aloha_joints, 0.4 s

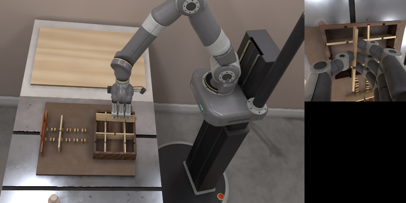R joints 17 31 4 124 11 37 -113, 479 -37 1005, -2 23 -97, 32 92 21, 0, tips 0 -13 175, 30 10 178, 0 10 178, -30 10 178. Torso joints 913. Base. Camera 855 967 2384, -30 -58 -76, -95 28 16
[0.298, 0.536, 0.072, 2.159, 0.193, 0.642, -1.964, 0.00, 0.000, -0.013, 0.175, 0.030, 0.010, 0.178, 0.000, 0.010, 0.178, -0.030, 0.010, 0.178, 0.913, 0.000, 0.000, 0.000]

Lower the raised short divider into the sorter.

[0.179, 0.528, 0.008, 2.228, 0.136, 0.457, -1.864, 0.00, 0.000, 0.011, 0.163, 0.030, -0.003, 0.172, 0.000, -0.003, 0.172, -0.030, -0.002, 0.173, 0.913, 0.000, 0.000, 0.000]
